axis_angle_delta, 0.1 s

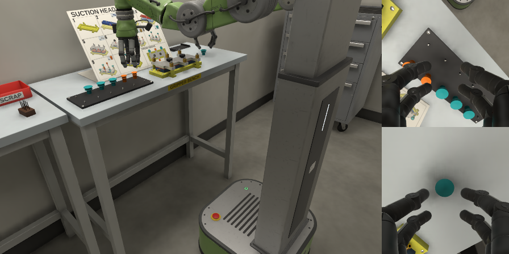R 543 -245 916, 2 -1 -100, -59 -80 0, 43, tips 19 -30 147, 18 30 147, -18 29 147, -18 -30 147. L 463 263 965, 0 0 -100, -69 73 0, 40, tips 18 28 147, 18 -27 146, -18 -28 147, -18 28 147. Base. Camera -385 821 1258, 60 -62 -51, -72 -69 -2

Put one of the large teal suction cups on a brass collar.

right position: -0.1 0.1 -0.1; rotation: 0.48 0.86 -0.16 1.2; gripper: 4.3; thumb: 0.0 0.1 0.0; index: 0.0 0.0 0.0; middle: 0.0 0.0 0.0; ring: 0.0 0.0 0.0
left position: 0.0 0.0 0.0; gripper: 4.0; thumb: 0.0 0.0 0.0; index: 0.0 0.0 0.0; middle: 0.0 0.0 0.0; ring: 0.0 0.0 0.0
base: 0.0 0.0 0.0
